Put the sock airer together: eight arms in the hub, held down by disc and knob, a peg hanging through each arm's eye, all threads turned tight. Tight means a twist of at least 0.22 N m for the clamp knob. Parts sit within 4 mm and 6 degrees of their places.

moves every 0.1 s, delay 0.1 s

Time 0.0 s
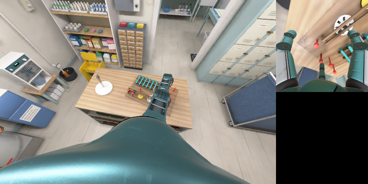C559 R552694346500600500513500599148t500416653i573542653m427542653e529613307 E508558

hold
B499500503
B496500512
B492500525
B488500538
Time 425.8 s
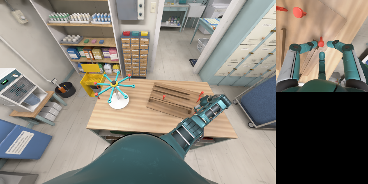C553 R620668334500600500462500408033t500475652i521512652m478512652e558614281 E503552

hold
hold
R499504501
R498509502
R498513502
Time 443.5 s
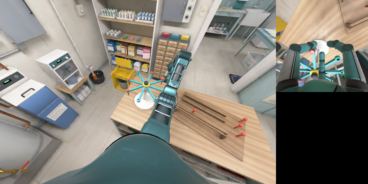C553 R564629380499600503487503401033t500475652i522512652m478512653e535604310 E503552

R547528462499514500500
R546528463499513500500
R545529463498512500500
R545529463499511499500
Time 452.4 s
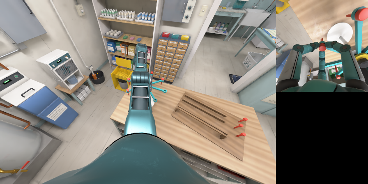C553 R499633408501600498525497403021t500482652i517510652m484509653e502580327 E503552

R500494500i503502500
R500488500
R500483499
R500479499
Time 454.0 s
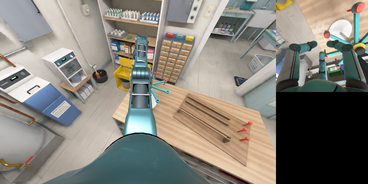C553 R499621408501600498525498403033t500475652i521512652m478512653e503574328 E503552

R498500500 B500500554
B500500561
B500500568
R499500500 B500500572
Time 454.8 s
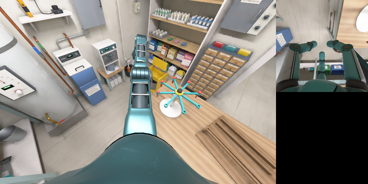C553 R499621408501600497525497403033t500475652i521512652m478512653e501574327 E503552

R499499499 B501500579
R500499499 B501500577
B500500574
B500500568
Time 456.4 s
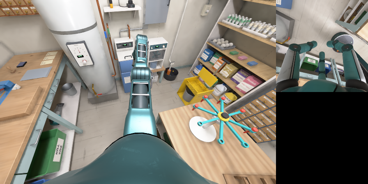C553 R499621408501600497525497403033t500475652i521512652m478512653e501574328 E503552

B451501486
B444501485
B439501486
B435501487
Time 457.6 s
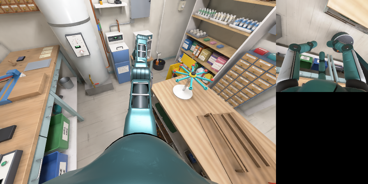C552 R499621408501600498525498403033t500475652i521512652m478512653e502575328 E503552

B452501491
B459501493
B467500494
B476500496
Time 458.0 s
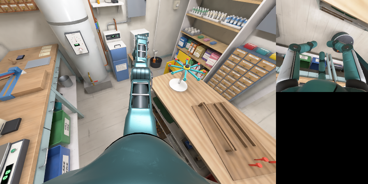C552 R499620409501600498525498403033t500475652i521512652m478512653e502575328 E503552

B486500497
hold
B500500497
B503500490
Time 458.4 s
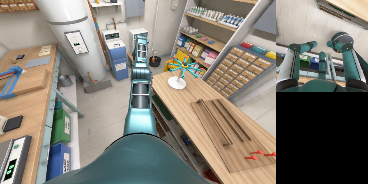C552 R499620409501600498525498403033t500475652i521512652m478512653e502575328 E503552

B505500482
B506500474
R502499499 B508500467
B510500460
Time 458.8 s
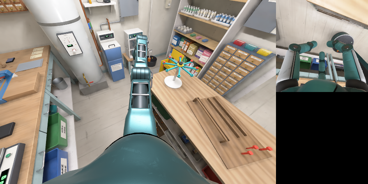C553 R500621408501600498525498403033t500475652i521512652m478512653e502575328 E503552

R502501501 B511500454
B512500448
R501500500500501500500 B514500442
B516499437
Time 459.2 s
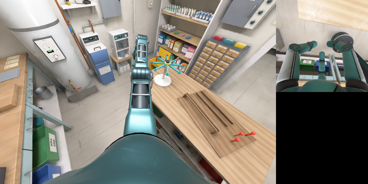C553 R500621408501600498525497403033t500475652i521512652m478512653e500575327 E503552

R501500500 B517499431
B517499428
B518499424
B519499420
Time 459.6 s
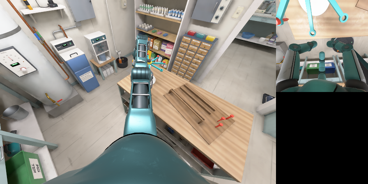C553 R500621408501600497524497403033t500475652i521512652m478512653e499575326 E503552

R501499499 B520499418
B520499415
B521498414
B521498414
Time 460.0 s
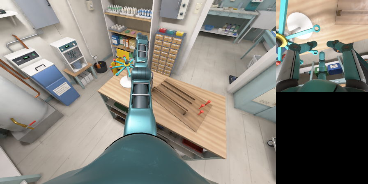C553 R500621408501600498524497403033t500475652i521512652m478512653e499575326 E503552

B521498414
B520498415
B520498416
B520498419
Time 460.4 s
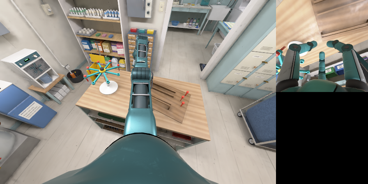C553 R500621408501600497524497403033t500475652i521512652m478512653e502575327 E503552

B519498422
B518498425
B517499429
B516499435
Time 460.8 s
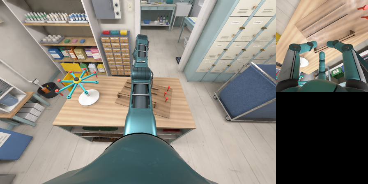C553 R500621408501600497524497403033t500475652i521512652m478512653e502575327 E503552

B515499437
R499500500 B514499442
B513499449
B511499455
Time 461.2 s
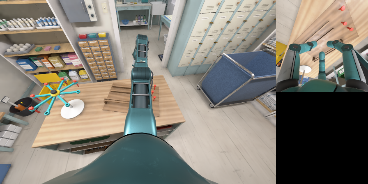C553 R500621408501600497524497403033t500475652i521512652m478512653e502575327 E503552

B509499461
R499499499 B507499469
B506499476
B504499483
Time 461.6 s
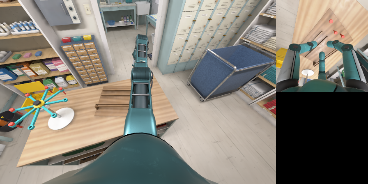C553 R500621408501600498524497403033t500475652i521512652m478512653e502575328 E503552

R498500500 B502499490
hold
hold
hold
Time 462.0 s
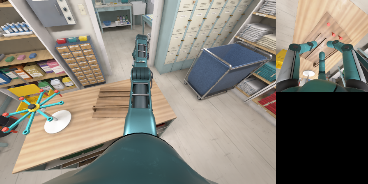C553 R499621408501600498524497403033t500475652i521512652m478512653e502575328 E503552

hold
R500500500500499500500
hold
R500500500
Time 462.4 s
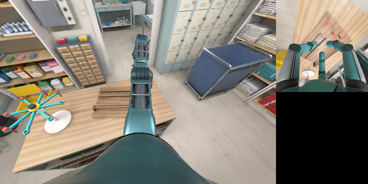C553 R499621408501600498525497403033t500475652i521512652m478512653e502575327 E503552

hold
hold
R501501498 B500500500
R502504495
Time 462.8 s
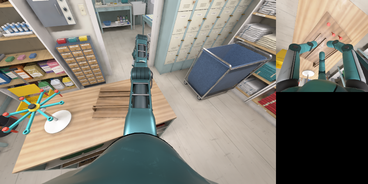C553 R499621408501600498525498403033t500475652i521512652m478512653e502576328 E503552

R505512489
R507521483
R510536476
R512548471501501501500
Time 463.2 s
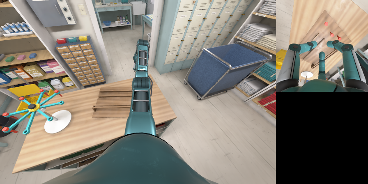C553 R502627403501600498525498403033t500475652i521512652m478512653e503588325 E503552

R512556470
R511558472501501500500
R511556475
R509553478500501500500
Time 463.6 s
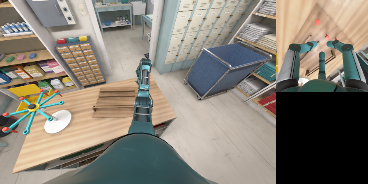C553 R507654389500600500523500403033t500475652i521512652m478512653e506618310 E503552

R506541486
R503528493
R501516498
R500509500
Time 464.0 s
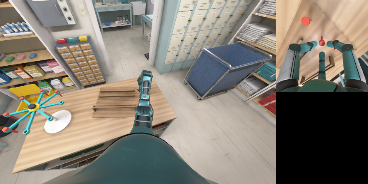C553 R509667385500600500523500403033t500475652i521512652m478512653e506624305 E503552

hold
R500500500
hold
hold
hold
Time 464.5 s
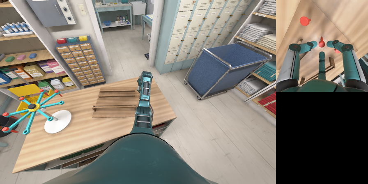C553 R509668385500600500523500403033t500475652i521512652m478512653e506624304 E503552

R498504499
R497508498
R498512498
R499514499
R500511500
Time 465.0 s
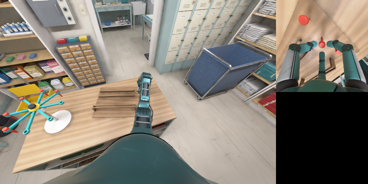C553 R508672385500600500523500403033t500475652i521512652m478512653e506626303 E503552

R500506500
R500503500
R500501500
hold
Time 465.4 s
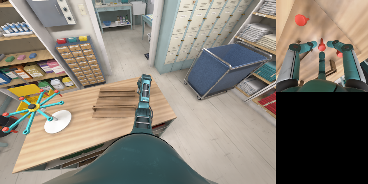C553 R508674385500600500523500403033t500475652i521512652m478512653e506626303 E503552

hold
Rt500504501i496498500m505497500
R500500500500499500500
Rt500504500i496498500
Rt500506500i496497500m505497500
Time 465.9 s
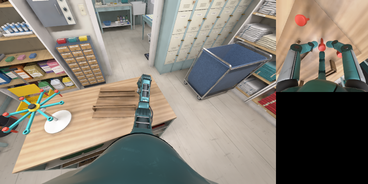C553 R508674385500600500524500403025t500478653i518511652m482510653e506626303 E503552

Rt500506500i496498500m505497500
R500499500t500505500i496497500m505497500
R500496500t500505498i494497497m506496497
R499493500t500515492i481489488m519489488
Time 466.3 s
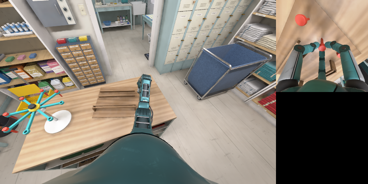C553 R508674385500600500524500403018t500483653i516509653m485509654e506626303 E503552

R491485498501499500500t500524485i470483478m530483477
R481479493500497500500t500526483i468481474m532481473
R464474487500493500500t500525484i468482475m532482474
R449472481500489500500m531482475
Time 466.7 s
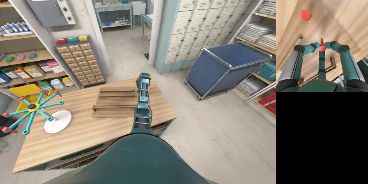C553 R503667383500600500527500404015t500485652i514508652m487507652e502627302 E503552

R441473477499487500500
R440474475499487500500
R440474474499487501500
R440474472499486501500
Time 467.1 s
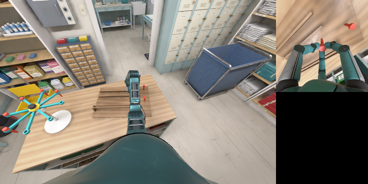C553 R478655373500600501544501410014t500485651i514508652m487507652e492629299 E503552

R440474471499485500500
R441475471499485500500
R441475470499485500500
R442476470499485500500
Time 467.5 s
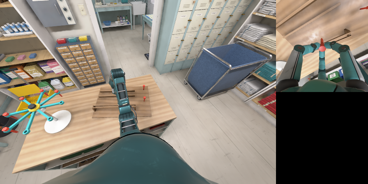C553 R456646362500600501560500420014t500485651i514508652m487507652e482628298 E503552

R442476469500485501500
R442476467500485501500
R443476466499485500500
R443477466499485500500
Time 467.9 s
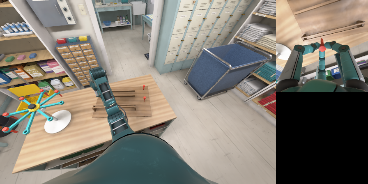C553 R428634347500600501578501438014t500485651i514508652m487508652e464622295 E503552

R443478465499484500500
R443479464500484501500
R444480464500484501500
R445480463500484500500
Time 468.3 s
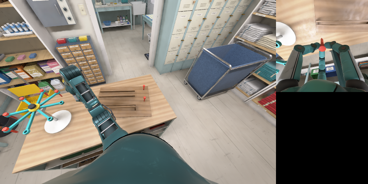C553 R407626333500600500589500455014t500485651i514508652m487507652e453617292 E503552

R445481462500484500500
R444482461500484501500
R445483460499485501500
R446484460500486501500
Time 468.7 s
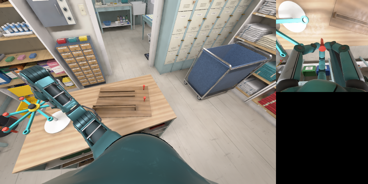C553 R383618317501600500597499477014t500485651i514508652m487507652e438606286 E503552

R446486458500487501500
R446488457500488501500
R447492457500489501500t500524485m532483475
R451496459500491501500m532483475
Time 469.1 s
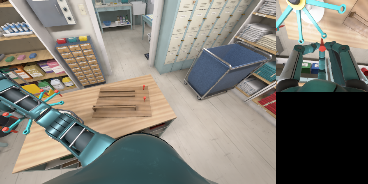C553 R359612299501600500600499497014t500485651i514508652m487507652e426592276 E503552

R463503467500495501500m532483475
R476508478i468482475m532483475
R489509490m532483475
R496506499m532484475
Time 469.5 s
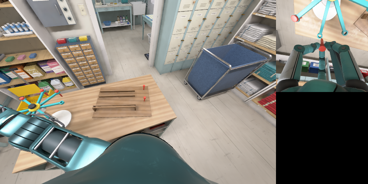C553 R343613284501600500600499506014t500485651i514508652m487507652e419579267 E503552

R500504502m532484475
R500501501500500501500m532484475
R500500500m532484475
Rm532484475
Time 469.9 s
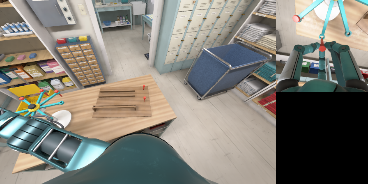C553 R342614284500600500600500505014t500485651i514508652m487507652e419580266 E503552

Rm532484475
Rm532484475
Rm532484475
Rm532484475
R501501500m532484475
R500505500500500499500m532484475
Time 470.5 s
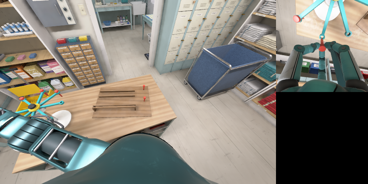C553 R342615284500600500600500505014t500485651i514508652m487507652e419581267 E503552

R500509501500500498500m532484475
R500511501m532484475
R500514500m532484475
R500521500m532484475
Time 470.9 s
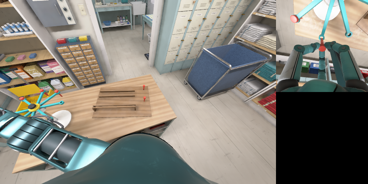C553 R342619284502600500600498505014t500485651i514508652m487507652e419582267 E503552

R501527500m532484475
R501528500m532484475
R501526500m532484475
R501518500m532484475
